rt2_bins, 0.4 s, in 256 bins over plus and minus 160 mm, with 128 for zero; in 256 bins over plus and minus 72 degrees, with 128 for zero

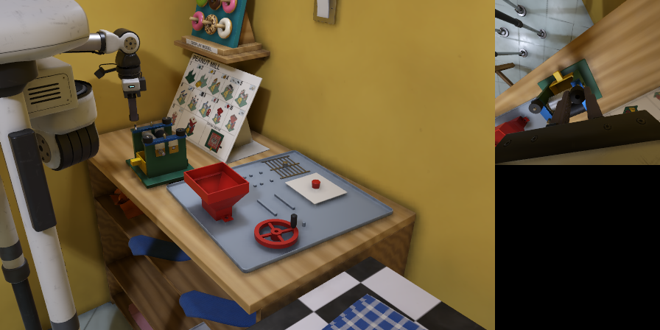R 576 332 180, 0 0 -100, 43 90 0, 25. Base. Camera -77 -887 693, 61 65 -46, 73 -68 1

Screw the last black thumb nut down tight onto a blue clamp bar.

0 128 127 114 127 127 128 255 128 128 128
